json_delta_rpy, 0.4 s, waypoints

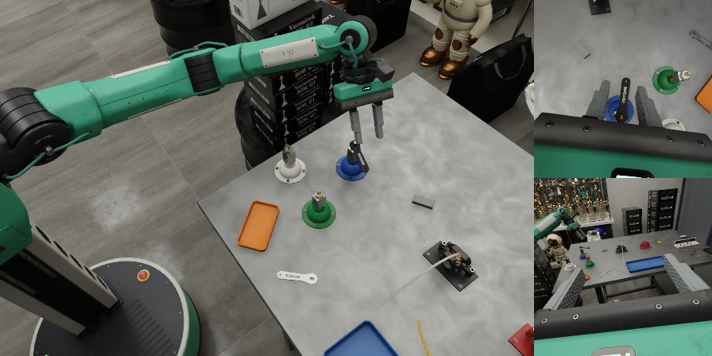R 455 -63 1222, 37 93 -7, 93 -36 10, 110. L 446 769 1023, 47 -27 -84, -50 -87 -1, 36. Camera 757 260 1722, -46 33 -82, 69 72 -10

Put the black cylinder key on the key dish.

{"right": {"position": {"x": 0.4, "y": 0.1, "z": -0.2}, "rotation": {"roll": 0.1, "pitch": -0.1, "yaw": 0.0}}, "left": {"position": {"x": -1.7, "y": -1.3, "z": -4.0}}}
